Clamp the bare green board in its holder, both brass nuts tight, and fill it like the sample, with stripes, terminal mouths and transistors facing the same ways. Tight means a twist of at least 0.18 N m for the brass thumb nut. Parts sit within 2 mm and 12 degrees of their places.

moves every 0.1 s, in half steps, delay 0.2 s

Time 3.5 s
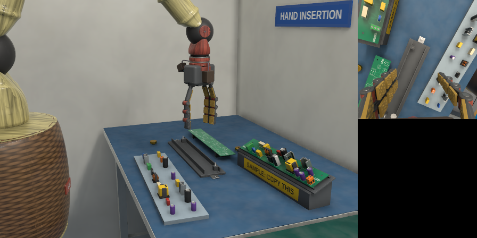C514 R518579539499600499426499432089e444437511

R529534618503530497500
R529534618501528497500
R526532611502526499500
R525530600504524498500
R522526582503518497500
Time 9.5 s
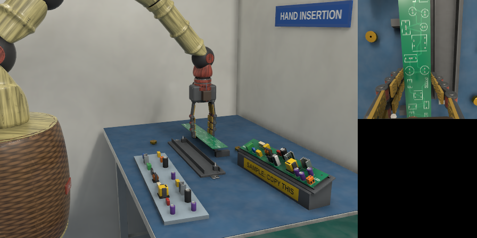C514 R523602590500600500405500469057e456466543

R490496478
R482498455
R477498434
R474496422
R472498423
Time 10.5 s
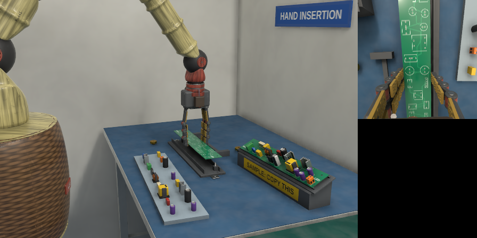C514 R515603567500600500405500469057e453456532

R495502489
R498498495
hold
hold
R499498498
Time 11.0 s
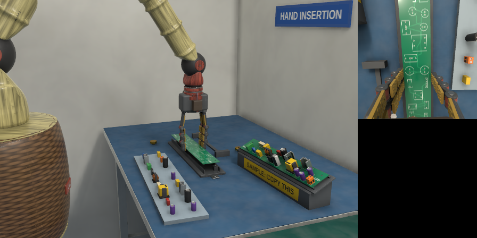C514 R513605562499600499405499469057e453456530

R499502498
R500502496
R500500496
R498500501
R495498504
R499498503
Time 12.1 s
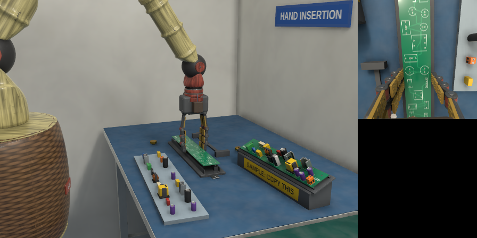C514 R513607562499600499405499469057e454457530

R500504500
R497506499
R497506499
R497504499
R497502499
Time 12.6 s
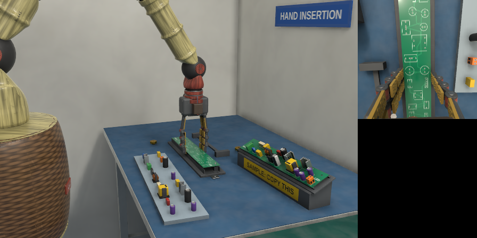C514 R513608562500600499405499469057e454458531

hold
hold
R497500499500500500513
hold
hold
hold
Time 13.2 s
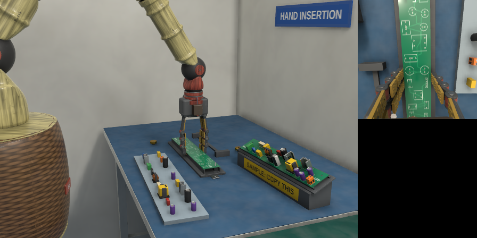C514 R513609562500600500405500469057e454458530

hold
hold
hold
hold
R498488496
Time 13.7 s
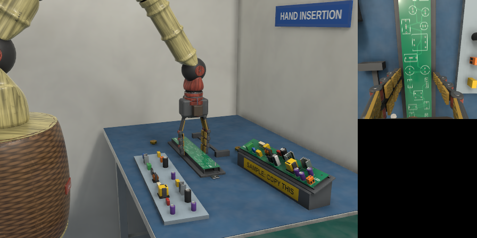C514 R513609562500600499405499469070e455459531

R498476496
R493462503500498500500
R483450512500494500500
R472454526500470500474
R458472539501434502500
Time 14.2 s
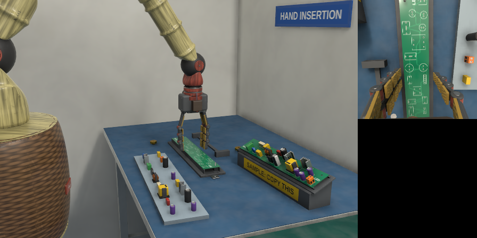C514 R512604563500600500405500468070e453456530

R450490545501410502500
R452498544501402502500
R455500540501400502500
R456500539503400501500
R456500539503402501500
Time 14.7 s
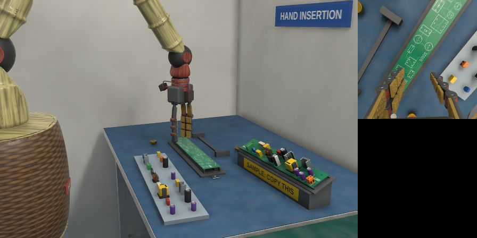C514 R501600574500600499449499414053e445451534

R458500539503402501500
R458500539501400502500
R456500539501400502500
R456500539503400501500
R455500540503402501500
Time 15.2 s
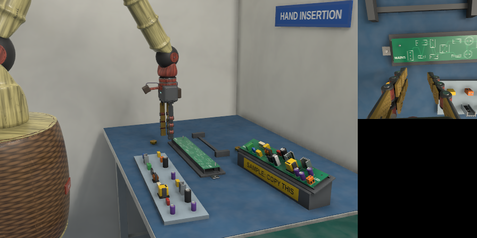C514 R490601585500600499540499408044e439450541

R453502541503406501500
R454504543501414502500
R463510534500436500500
R476518520502470499500
R487516506
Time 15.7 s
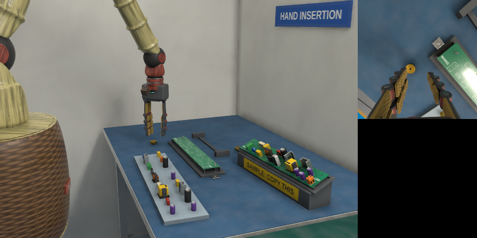C514 R478602597500600499595500470044e433451548

R496504500
hold
hold
hold
R497506499500500500494
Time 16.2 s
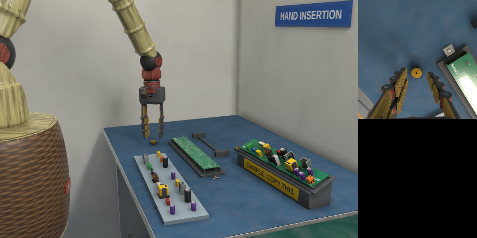C514 R476605599500600500597500477044e432453550

R496514502
R496518502
R498516501500500500500
R498514496
R498508496500500500477
R497502499
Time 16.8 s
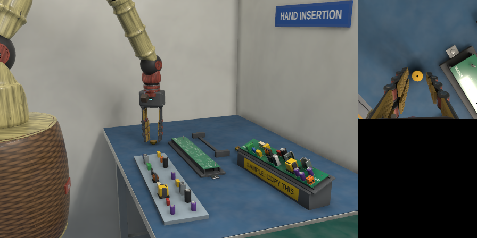C514 R475609600500600500597500477038e434456552

R497498499
hold
hold
hold
hold
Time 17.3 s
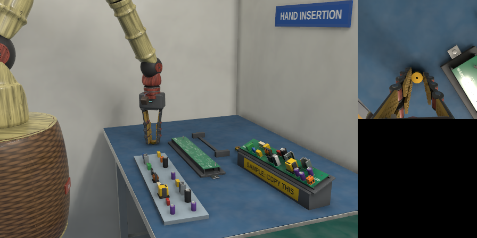C514 R475611600500600500597500477024e434457553

R499490498
R501482497500498500500
R510468498500490500500
R521458497500478500500
R532464499500448500500
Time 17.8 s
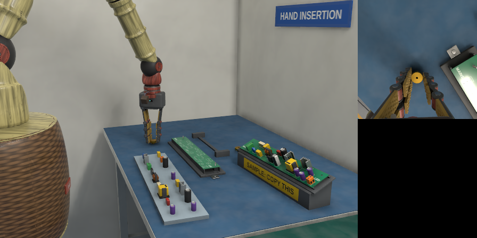C514 R476610599500600500597500478023e434456552

R536478497501420502500
R536488497501408502500
R537488499502406499500
R533490496502406499500
R531490497502406499500
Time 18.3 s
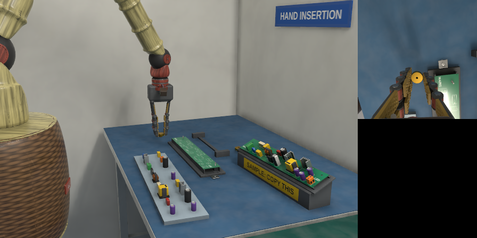C514 R484603599499600500595501532023e436454549

R531490497502406499500
R532490499502406499500
R532490499500406500500
R533492496500406500500
R538490496502406499500
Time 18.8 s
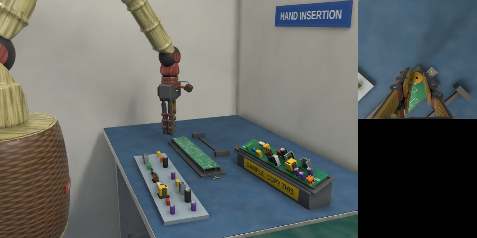C514 R494601599500600500535500594023e440456548

R538492496502412499500
R530498498502440499500
R519506498500472500500
R510504498
hold
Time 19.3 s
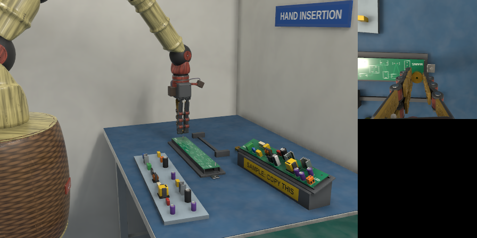C514 R503601599500600500459500591023e445459548

hold
hold
R495496498500498500500
hold
R496498500
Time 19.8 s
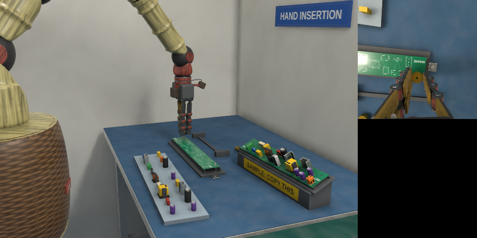C514 R505601599500600500456500590023e446460548

R497500499
R499504498
R498504496
R498504496
R497506499
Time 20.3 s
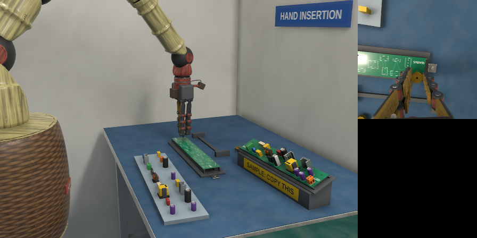C514 R504603599500600500455500589023e446461548

R497504499
R497502499
R497500499
hold
hold
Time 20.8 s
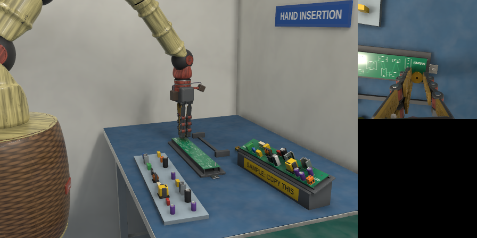C514 R504604599500600500455500590023e447462549

R497500499500550500500
R497500499500598500500
R497500499500618500500
R497500499499620498500
R497500499499620498500
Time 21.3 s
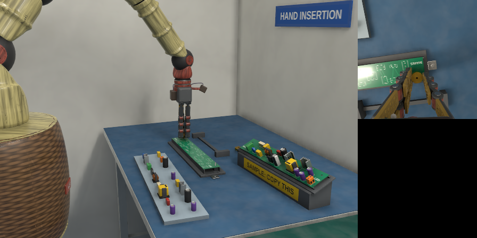C514 R505604599500600500489500599023e447463549

R496500500499620498500
R496500500500620500500
R496500500500620500500
R496500500500620500500
R496498500502620499500
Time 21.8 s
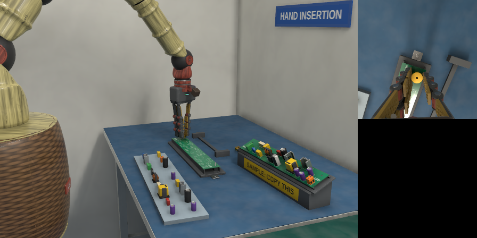C514 R505605599500600499584500554023e447463549

R496498500502620499500
R496498500500620500500
R496498500500620500500
R494498501500620500500
R494498501502620499500
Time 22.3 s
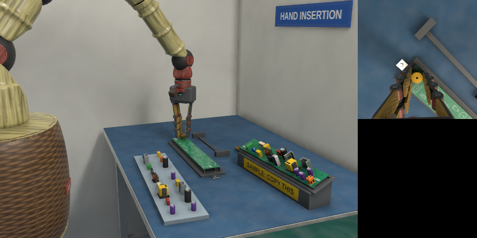C514 R505605599500600500585500448023e447463549

R495498502499620498500
R496498502500620500500
R496498502502620499500
R496498502502620499500
R496498502502620499500
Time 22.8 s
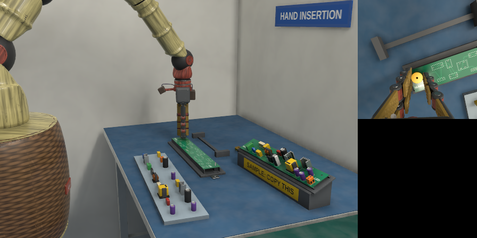C514 R505605598500600499491499400023e447463549

R496498502502620499500
R496498502499620498500
R496498502499620498500
R498498501502620499500
R498498501502620499500
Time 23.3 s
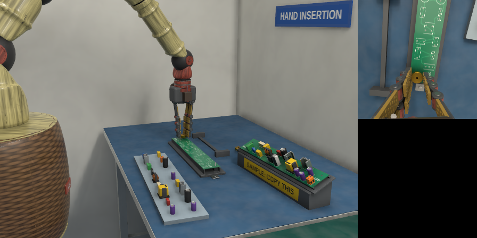C514 R504605598500600499407500464023e447463549

R498498501499612498510
R498498501499572498500
hold
hold
hold
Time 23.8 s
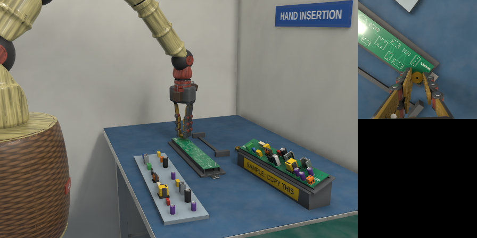C514 R504605599500600499417500556023e447463549

hold
R498494496502494499500
R498494496502454499500
R497496497501408502500
R497496499501388502500
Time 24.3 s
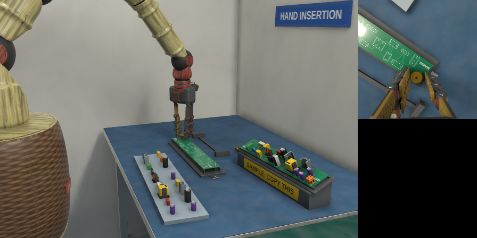C514 R504605599500600500417500556033e447463549

R499496498500386500500
R499496498500386500500
R497496499501384502500
R499496498501384502500
R498496496501386502500
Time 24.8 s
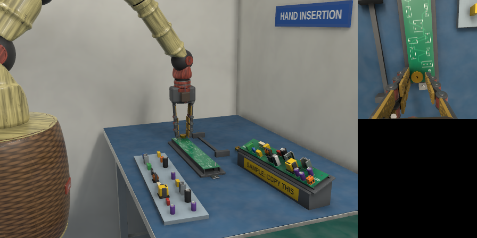C514 R504605599500600500407500463033e446463549

R498496496501386502500
R498496496502384499500
R497496499502384499500
R497496499501386502500
R499496498501386502500
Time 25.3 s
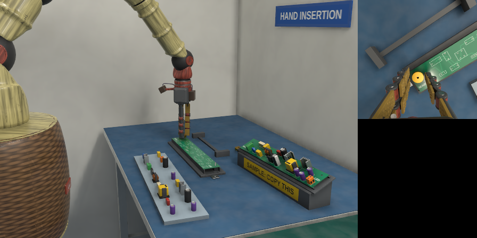C514 R504605599500600500489500401034e447463549

R499496498500384500500
R497496497500384500500
R497496497500386500500
R499496498501386502500
R499496498501384502500
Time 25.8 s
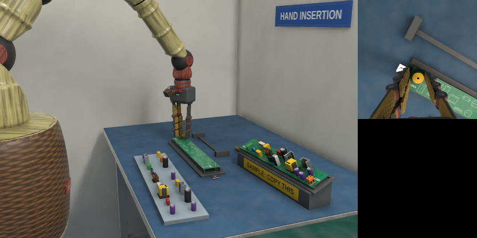C514 R504605599500600500583500444033e446463549

R499496498503384501500
R497498497502386499500
R497496497502386499500
R497496499500386500500
R499496498500386500500
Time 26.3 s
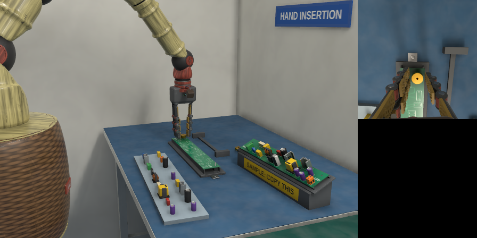C514 R504605599500600500589500546033e447463549

R499496498501392502481
R499496498501432502500
R499496498500476500500
R497496497
hold
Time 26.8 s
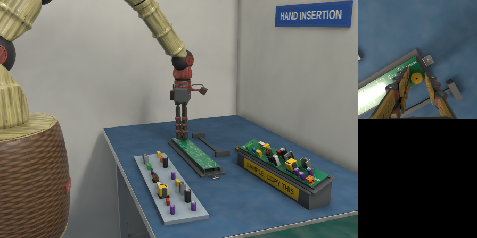C514 R505605599500600500515500599033e447463549

hold
hold
hold
hold
hold
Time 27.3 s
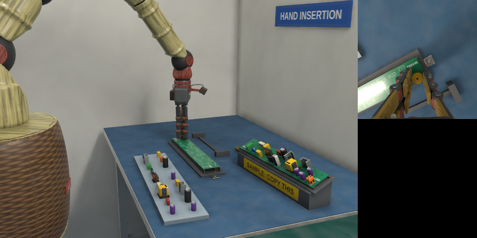C514 R504605599500600499514501599023e447463549

R498496501502548499500
R498496501501596497500
R498496501499614498500
R497494499500616500500
R497494499500618500500
R497494499500618500500
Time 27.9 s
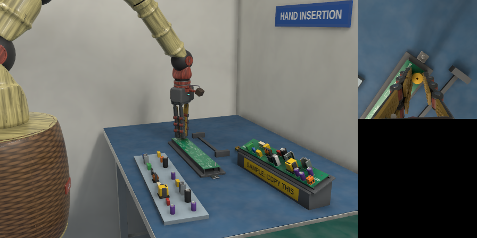C514 R504605599500600500564500577023e446463549

R497494499500616500500
R497494497499616498500
R497494497499616498500
R495494498499616498500
R495494498500616500500
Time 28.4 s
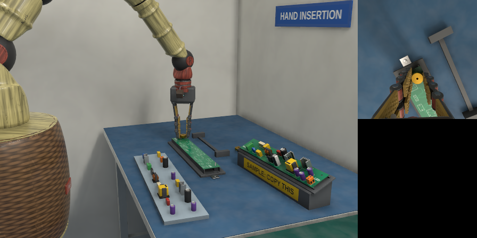C514 R505605599500600500598500479023e447463549

R495494498500616500500
R495494498500616500500
R495494498499616498500
R494494501499616498500
R494494501500616500500
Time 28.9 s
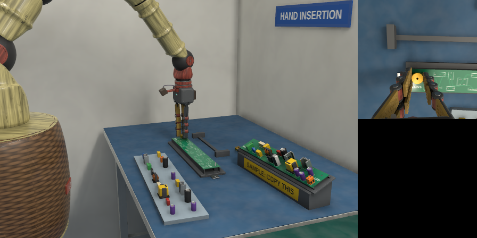C514 R505605599500600500527500404023e447463548

R494494501500616500500
R494494501500616500500
R495494502500616500500
R495494502502616499500
R495494502502616499500
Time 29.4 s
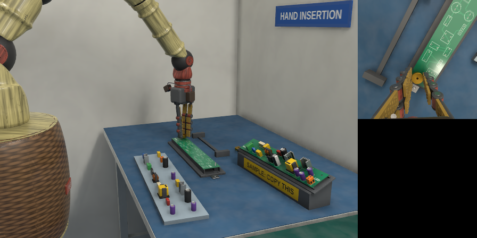C514 R505605598500600499428500431023e446463549

R496494502502616499500
R496494502502616499500
R496494502499608498510
R496494502499568498500
R496494502502526499500
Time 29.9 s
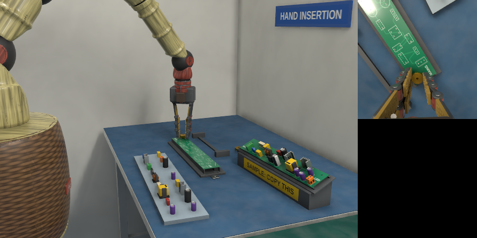C514 R505605598500600500405500531023e447463548

hold
hold
hold
R499496498500492500500
R501496497500452500500
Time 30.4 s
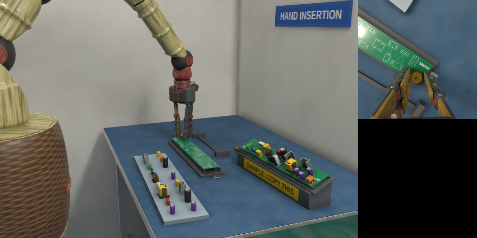C514 R504605599500600500419500558033e446463549

R498496496500408500500
R497496497501388502500
R497496497501386502500
R499496498503386501500
R499496498503384501500
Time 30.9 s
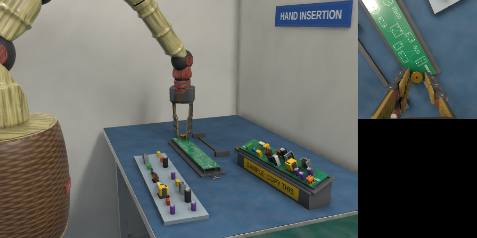C514 R504605599500600500400500506033e446463549

R499496498500384500500
R498496496500384500500
R497496497501386502500
R499496498501386502500
R499496498500384500500
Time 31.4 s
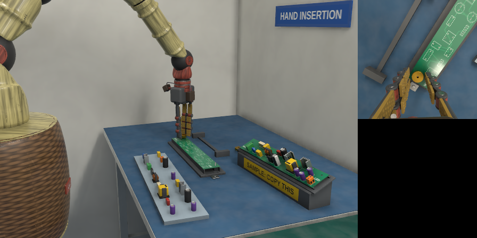C514 R504605599500600500448500414033e446463549

R497496499502384499500
R497496497501386502500
R498496496501386502500
R499496498500384500500
R499496498502384499500
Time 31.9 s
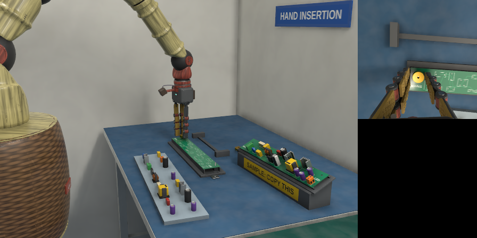C514 R504605599500600500551500414033e446463548

R497496499501386502500
R499496498501386502500
R499496498500386500500
R497496497502384499500
R497496497503384501500
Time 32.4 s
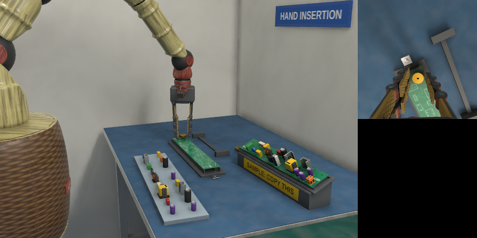C514 R504605599500600500600500505033e447463549

R499496498501386502500
R499496498500386500500
R497496499502392499481
R497496497502432499500
R498496496500476500500
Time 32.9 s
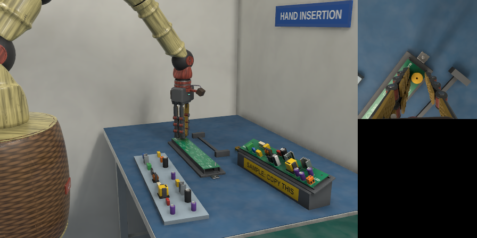C514 R504605599500600500543500590033e447463549

R499496498
hold
hold
hold
hold
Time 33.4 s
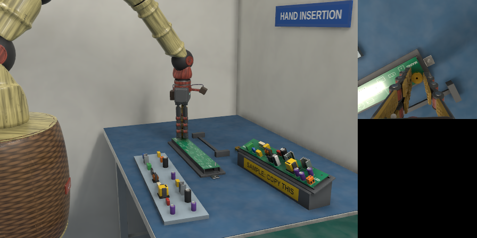C514 R504605599500600500514500599024e446463549

hold
hold
R497496499500548500500
R497496499500596500500
R497496499499614498500
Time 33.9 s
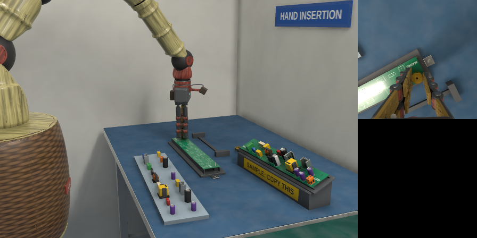C514 R504605599500600500514500599023e446463549

R497496499499616498500
R497496497500616500500
R497496497500616500500
R495496498500616500500
R495496498499616498500
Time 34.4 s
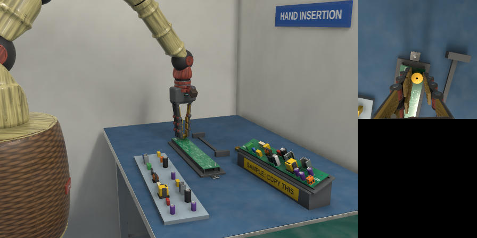C514 R505605599500600500591500542023e446463548

R495496498499616498500
R495496498500616500500
R496494500500616500500
R496494500500616500500
R494494501502616499500
